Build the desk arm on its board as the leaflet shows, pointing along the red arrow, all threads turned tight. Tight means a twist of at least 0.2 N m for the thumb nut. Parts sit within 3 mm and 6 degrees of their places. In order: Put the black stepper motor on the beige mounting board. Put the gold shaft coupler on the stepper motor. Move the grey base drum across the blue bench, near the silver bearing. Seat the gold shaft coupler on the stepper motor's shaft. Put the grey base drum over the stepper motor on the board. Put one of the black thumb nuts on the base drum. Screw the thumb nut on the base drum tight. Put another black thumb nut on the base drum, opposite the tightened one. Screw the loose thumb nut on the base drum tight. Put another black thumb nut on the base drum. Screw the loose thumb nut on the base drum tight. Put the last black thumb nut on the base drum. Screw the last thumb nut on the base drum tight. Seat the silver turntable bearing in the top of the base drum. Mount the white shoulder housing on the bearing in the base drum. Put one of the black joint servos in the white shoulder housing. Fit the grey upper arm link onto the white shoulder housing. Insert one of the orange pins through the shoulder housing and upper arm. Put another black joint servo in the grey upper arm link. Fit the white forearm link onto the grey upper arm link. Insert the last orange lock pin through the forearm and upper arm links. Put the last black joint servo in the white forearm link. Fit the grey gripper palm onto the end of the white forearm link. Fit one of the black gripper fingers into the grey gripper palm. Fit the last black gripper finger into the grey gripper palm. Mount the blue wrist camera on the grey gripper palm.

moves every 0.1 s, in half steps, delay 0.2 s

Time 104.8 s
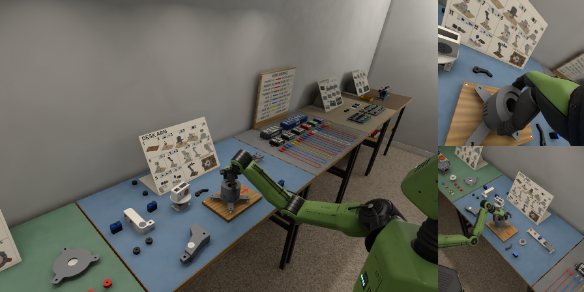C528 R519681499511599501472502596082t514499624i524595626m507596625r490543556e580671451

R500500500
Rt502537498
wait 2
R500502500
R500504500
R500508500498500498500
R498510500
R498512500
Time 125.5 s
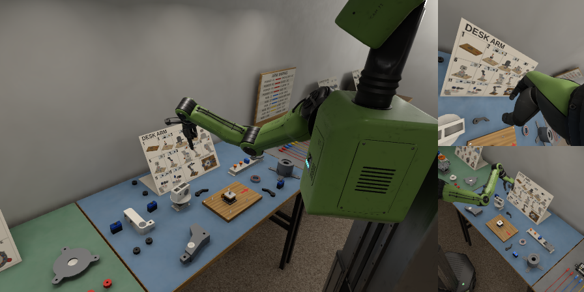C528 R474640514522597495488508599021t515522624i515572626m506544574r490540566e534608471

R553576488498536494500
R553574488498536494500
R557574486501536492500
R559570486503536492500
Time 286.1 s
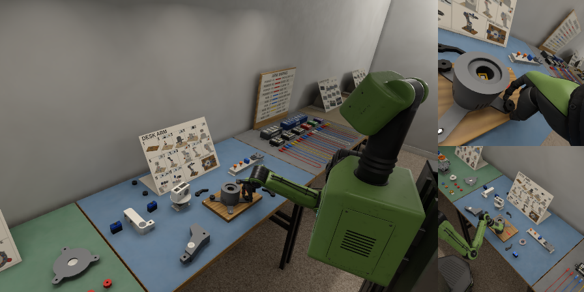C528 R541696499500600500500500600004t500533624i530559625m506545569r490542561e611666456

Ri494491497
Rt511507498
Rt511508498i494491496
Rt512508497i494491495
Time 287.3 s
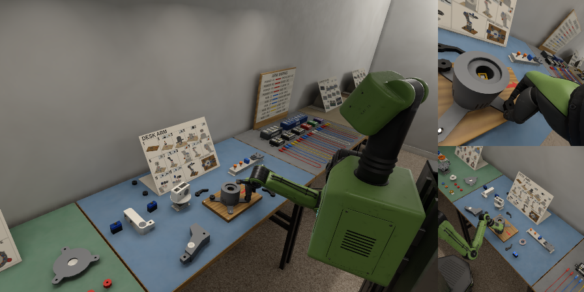C528 R541696499500600500500500600012t514528625i516564625m506545569r490542561e611666456

Rt491500500i508500500
Rt486504500i513496500
Rt486507500i513493500
Rt493508500i507492500
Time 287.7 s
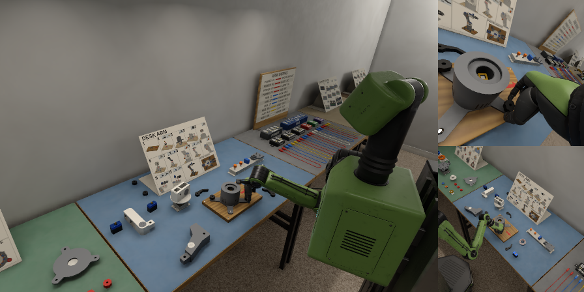C528 R541696499500600500500500600016t510525625i521567625m506545569r490542561e611666456

Rt502511499i499490498
Rt509513499i493488497
Rt510512498i493488496
Rt511507499i495491497
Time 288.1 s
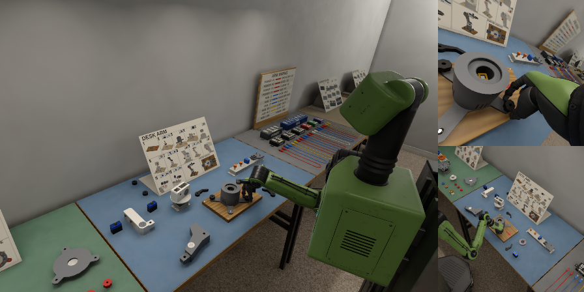C528 R541696499500600500500500600004t500533625i530558625m506545569r490542561e611666456

Ri495491497
Rt511507498i494491496
Rt512508498i494491496
Rt512509497i493491496
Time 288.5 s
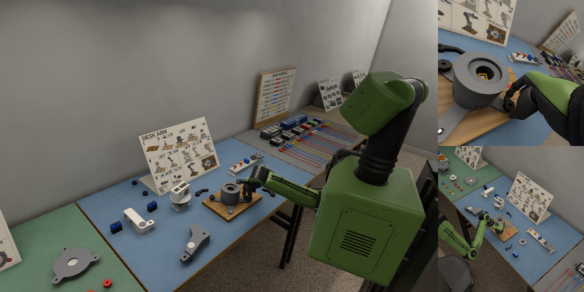C528 R541696499500600500500500600004t504533625i527558626m506545569r490542561e611666456

Rt512510497i494490496
Rt512512496i495489496
Ri497488496
Rt508514496
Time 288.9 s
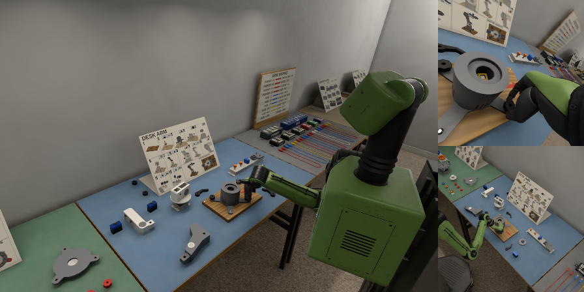C528 R541696499500600500500500600010t510529625i520562626m506545569r490542561e611666456

Rt503499500i498502500
Rt502496500i499505500
Rt500497500i501505500
Rt494499499i506502499
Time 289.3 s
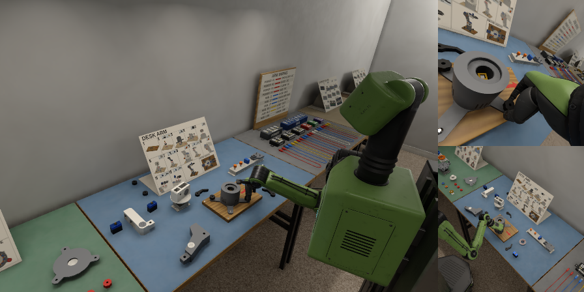C528 R541696499500600500500500600013t514527625i516564626m506545569r490542561e611666456

Rt488503500i511498500
Rt485506500i513494500
Rt490508500i509493500
Rt498509499i502491499
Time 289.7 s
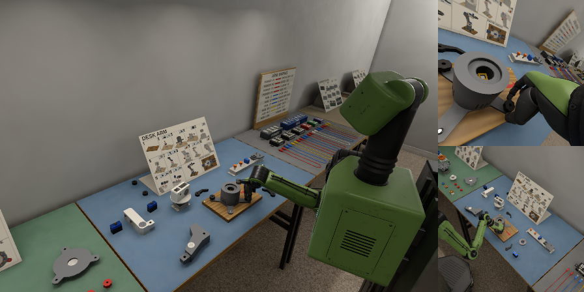C528 R541696499500600500500500600015t506526625i524566626m506545569r490542561e611666456

Rt507512499i496488498
Rt510513498i493487496
Rt511508500i494490497
Rt511508499
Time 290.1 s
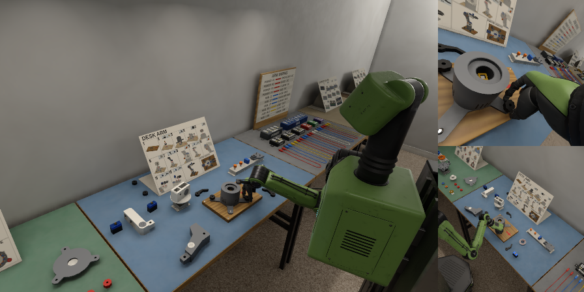C528 R541696499500600500500500600002t501534624i529558626m506545569r490542561e611666456

Ri494491496
Rt512508498
Rt513509497i494490495
Rt513510497i494490496
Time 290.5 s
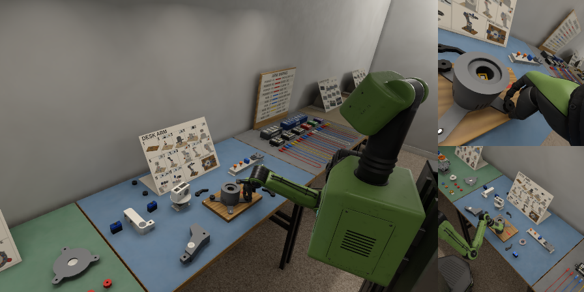C528 R541696499500600500500500600005t503533625i526560626m506545569r490542561e611666456

Rt513511496
Ri495488496
Rt510513496
Rt504499500i497501500
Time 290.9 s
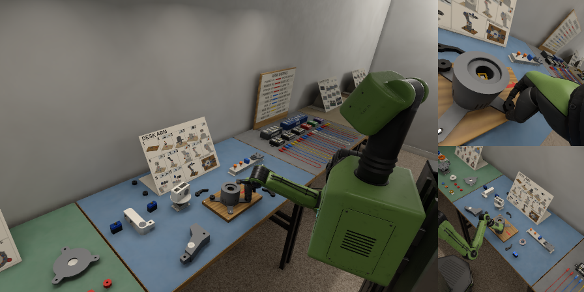C528 R541696499500600500500500600010t510529625i519563626m506545569r490542561e611666456

Rt502497500i499504500
Rt501496500i500504500
Rt497498500i504503500
Rt491501500i510499500
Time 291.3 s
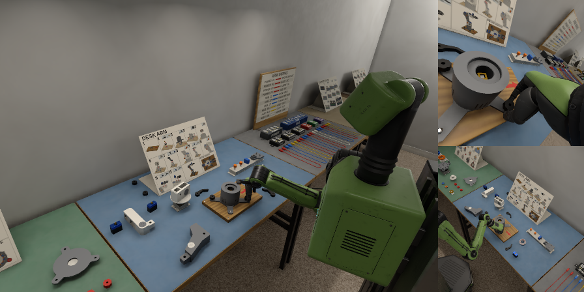C528 R541696499500600500500500600013t514527625i515565626m506545569r490542561e611666456

Rt486505500i514495500
Rt487507499i512493499
Rt495509500i505492499
Rt503511499i497490498
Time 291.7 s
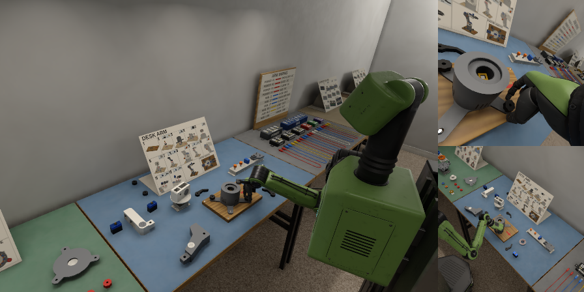C528 R541696499500600500500500600013t504527625i527564626m506545569r490542561e611666456

Rt509513499i493487497
Rt512508499i494490497
Ri494490497
hold
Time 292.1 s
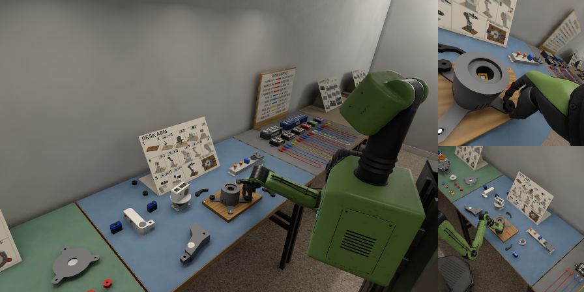C528 R541696499500600500500500600002t501535624i529558626m506545569r490542561e611666456

Rt511509498i494490496
Rt511510497i494490495
Rt511510497i493490495
Rt511511496i494489495
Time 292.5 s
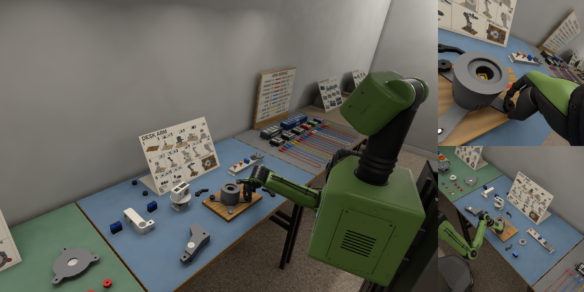C528 R541696499500600500500500600006t506532625i526560626m506545569r490542561e611666456

Rt510512496i495488496
Rt509513496
Rt503500500i497500500
Rt502498500i499503500
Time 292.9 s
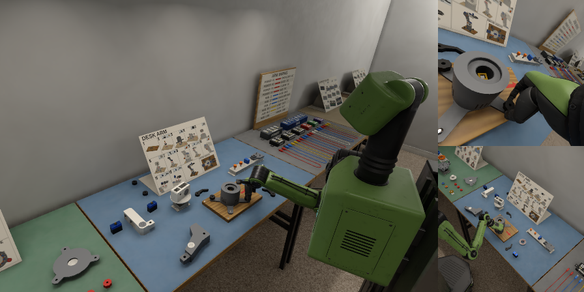C528 R541696499500600500500500600010t512529625i518563626m506545569r490542561e611666456

Rt500496500i499504500
Rt498497499i502503499
Rt492499500i507501500
Rt487503500i512497500
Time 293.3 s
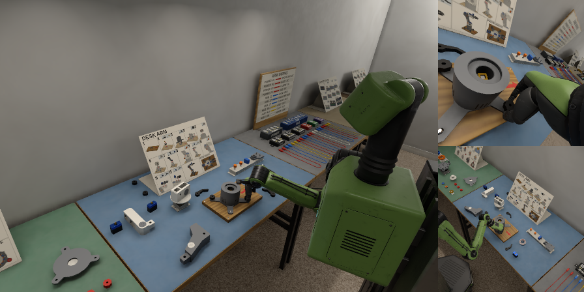C528 R541696499500600500500500600015t515526625i515566626m506545569r490542561e611666456

Rt486507500i513494500
Rt492508500i508492500
Rt501510500i501491499
Rt508512499i495488497
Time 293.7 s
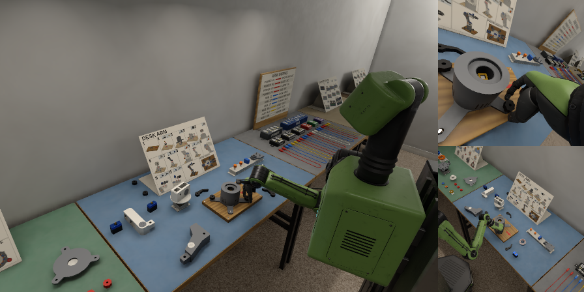C528 R541696499500600500500500600010t501529625i529563626m506545569r490542561e611666456

Rt510512498i493487496
Rt510507499i494491497
Rt510507499
Rt511507498i494491496
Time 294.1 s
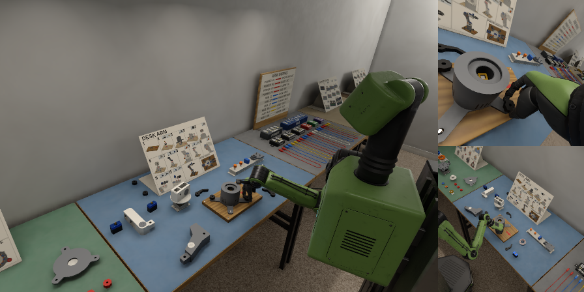C528 R541696499500600500500500600001t502535624i528557625m506545569r490542561e611666456

Rt511508498i494491496
Rt512509497i494491496
Rt511510497i494490496
Rt511512496
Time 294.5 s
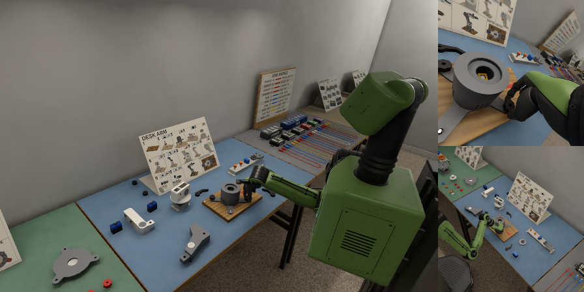C528 R541696499500600500500500600007t506531625i524560626m506545569r490542561e611666456

Rt510513496i496488496
Ri498488496
Rt503499500i497502500
Rt501496500i499505500
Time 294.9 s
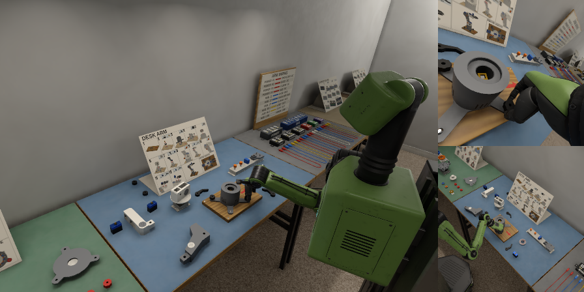C528 R541696499500600500500500600010t514528625i517562626m506545569r490542561e611666456

Rt500496500i501505500
Rt495498499i505503499
Rt489502500i511499500
Rt485506500i513494500
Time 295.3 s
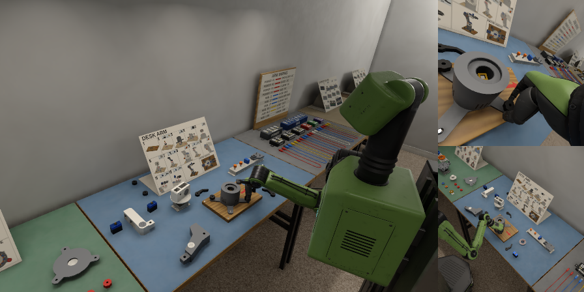C528 R541696499500600500500500600016t515525625i516567626m506545569r490542561e611666456

Rt489508500i511492500
Rt496509499i503491499
Rt505511499i496489498
Rt510512498i493488496
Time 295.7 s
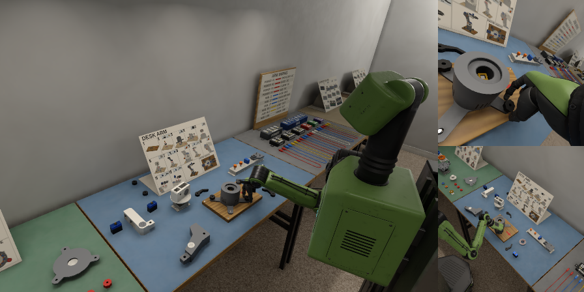C528 R541696499500600500500500600008t500530625i530561626m506545569r490542561e611666456

Rt511508500i494490497
Rt511507499i495491497
Ri495491497
Rt511508498i494491496
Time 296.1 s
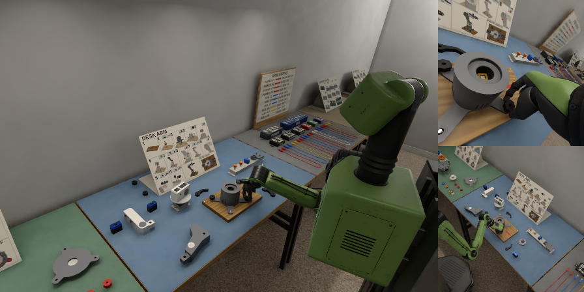C528 R541696499500600500500500600002t502534624i528558625m506545569r490542561e611666456

Rt512509498i494491496
Rt513510497i494490495
Ri494489496
Rt512512496
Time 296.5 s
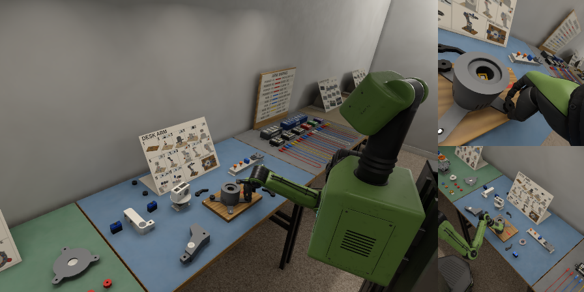C528 R541696499500600500500500600007t506531625i523561626m506545569r490542561e611666456

Ri497488496
Rt504500499i497501499
Rt502497499i498503499
Rt502496500i500504500
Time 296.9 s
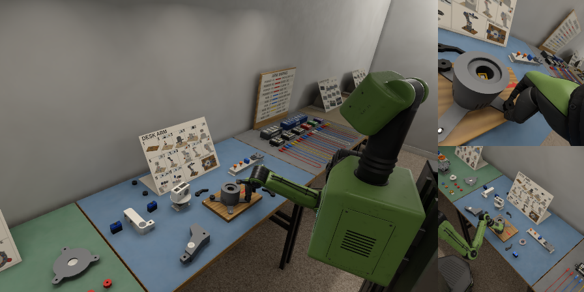C528 R541696499500600500500500600011t513528625i516563626m506545569r490542561e611666456

Rt498498500i503503500
Rt492501500i509500500
Rt486505500i513496500
Rt487507500i513493500
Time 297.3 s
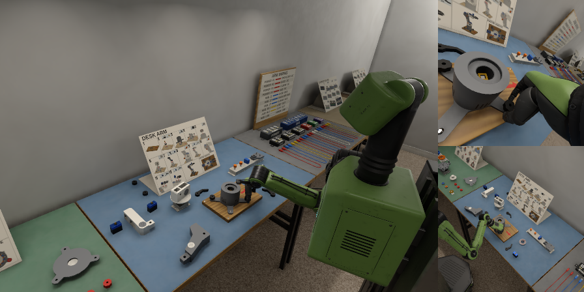C528 R541696499500600500500500600017t515524624i516567625m506545569r490542561e611666456

Rt493508500i506493500
Rt502510499i499490498
Rt508513499i493488497
Rt510512498i493488496
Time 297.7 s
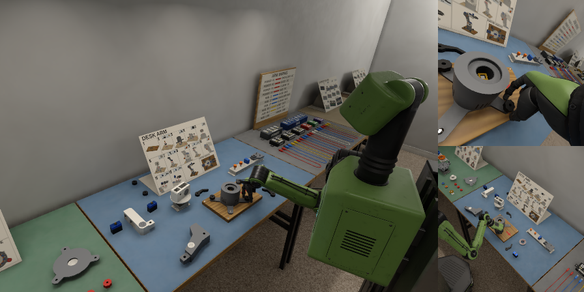C528 R541696499500600500500500600006t500532624i531560625m506545569r490542561e611666456

Rt511508499i494490497
Rt511508499i495491497
Rt512508498i495491496
Ri494491496
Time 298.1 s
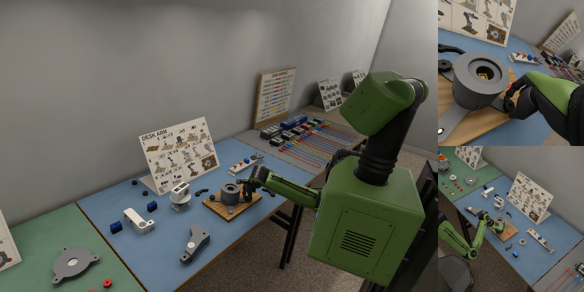C528 R541696499500600500500500600003t503534624i527559626m506545569r490542561e611666456

Rt513509497i494490496
Ri494489496
Rt512512497i494489496
Rt511513496
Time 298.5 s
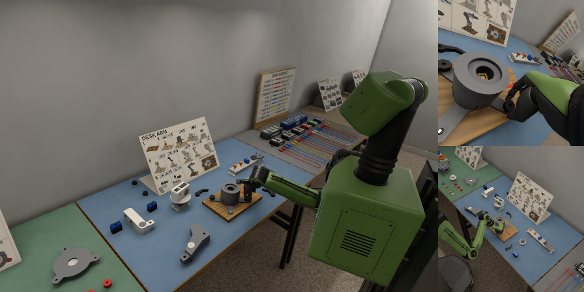C528 R541696499500600500500500600009t507530625i522562626m506545569r490542561e611666456

hold
Rt503498499i498502499
Rt502496500i500505500
Rt500496500i502504500
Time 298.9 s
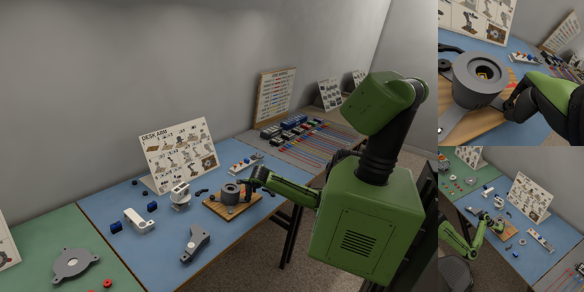C528 R541696499500600500500500600011t514528625i515563626m506545569r490542561e611666456

Rt494499500i506502500
Rt488503500i511497500
Rt485506500i513494500
Rt490508500i510493500
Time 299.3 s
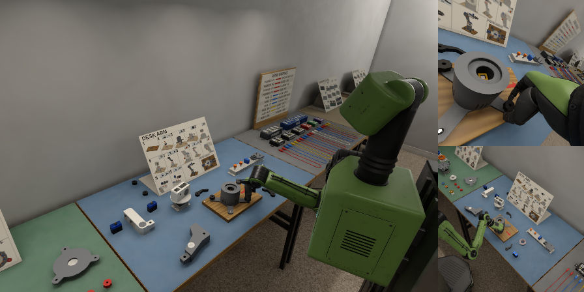C528 R541696499500600500500500600016t511525624i519567625m506545569r490542561e611666456

Rt498509500i502491499
Rt507512499i496489498
Rt510513498i493487496
Rt511508499i494490497
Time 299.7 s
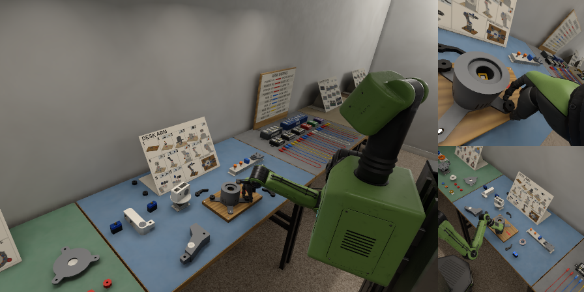C528 R541696499500600500500500600004t500533625i530559625m506545569r490542561e611666456

Rt511507499
Rt512507498i494491496
Rt511508498i493490496
Rt511509497
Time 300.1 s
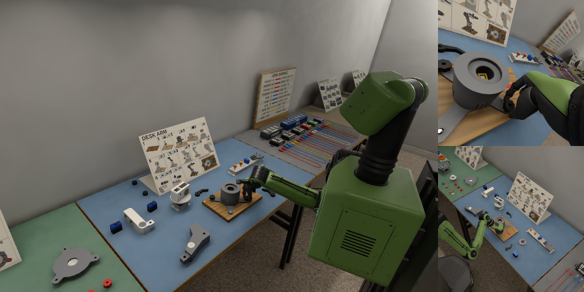C528 R541696499500600500500500600004t504533625i528559626m506545569r490542561e611666456

Rt511511497i494489496
Rt511512496i495489495
Rt510513496i495488495
Ri497488496
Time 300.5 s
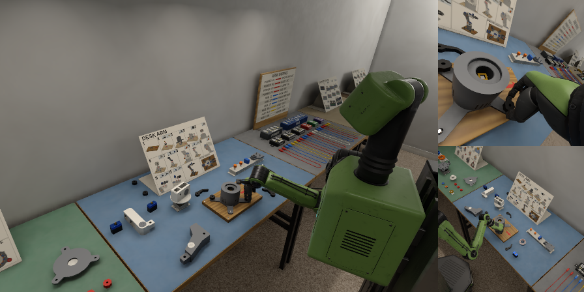C528 R541696499500600500500500600009t510529625i521562626m506545569r490542561e611666456

Rt503499500i498501500
Rt501496500i500504500
Ri500505500
Rt496498500i504503500
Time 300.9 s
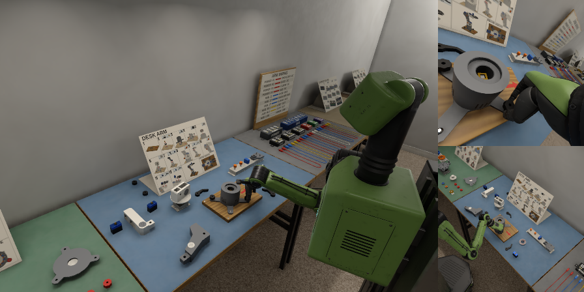C528 R541696499500600500500500600012t515528625i515564626m506545569r490542561e611666456

Rt490501500i510499500
Rt485505500i513495500
Rt487507500i512493500
Rt495508499i505492499
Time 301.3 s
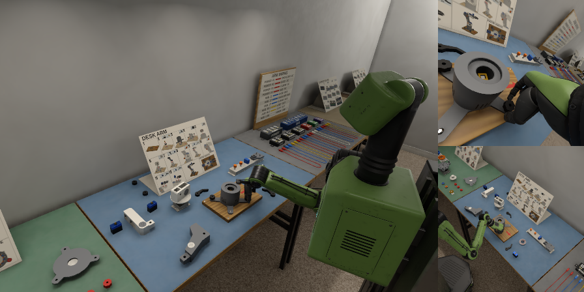C528 R541696499500600500500500600015t509525625i522567626m506545569r490542561e611666456

Rt504511499i498490498
Rt509513498i493487496
Rt511508499i494490497
hold
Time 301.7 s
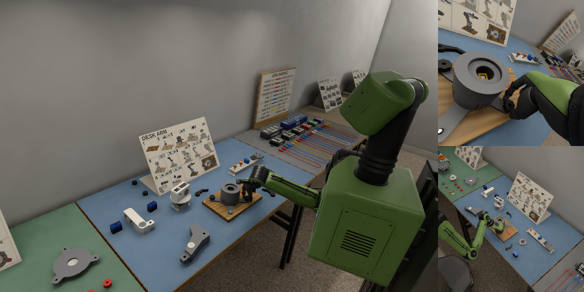C528 R541696499500600500500500600002t502534624i529558625m506545569r490542561e611666456

Rt511507499i495491497
Rt511508498i494491496
Rt511508498i493491496
Rt512509497i493491496
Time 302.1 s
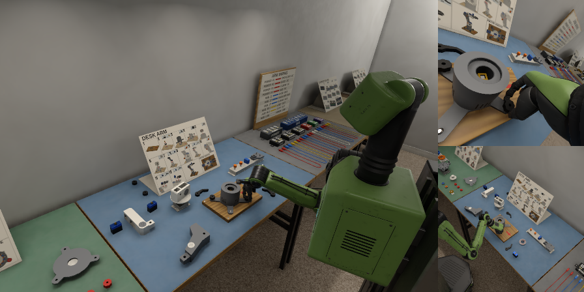C528 R541696499500600500500500600003t504534624i528558625m506545569r490542561e611666456

Rt512511497i494490496
Rt511512496i495489496
hold
Rt505513496
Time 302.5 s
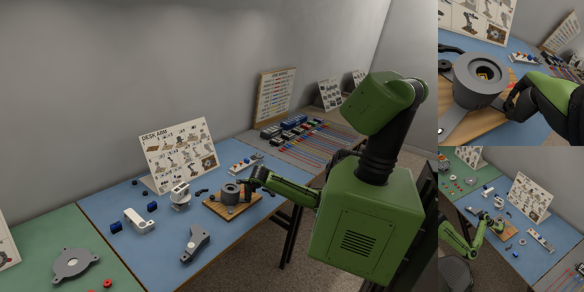C528 R541696499500600500500500600009t510529625i520562626m506545569r490542561e611666456

Rt503508498i500493498
Rt502499499i500502499
Rt501496500i499505500
hold
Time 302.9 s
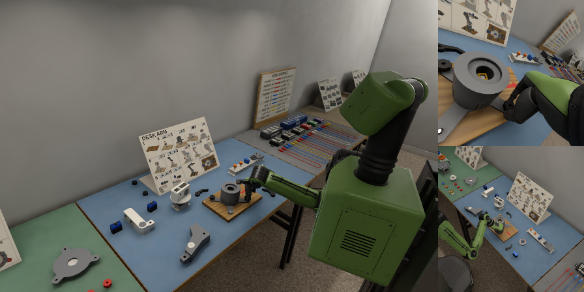C528 R541696499500600500500500600011t514528625i516563626m506545569r490542561e611666456

Rt501498500
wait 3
Rt499500500i500501500m500500502r500499503
Rm500498505r500498504
Rt500502500i500498500r500498504
